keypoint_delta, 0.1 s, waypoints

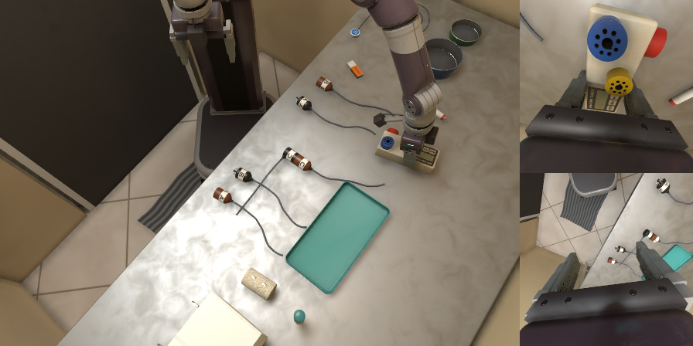R -165 655 588, 0 100 0, 100 0 0, 94. L 332 939 476, 17 98 -9, 45 0 89, 60. Camera 975, -7 91 42, 100 8 0

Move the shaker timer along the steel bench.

R495510500510504490510496490 L498494500500500491509500509
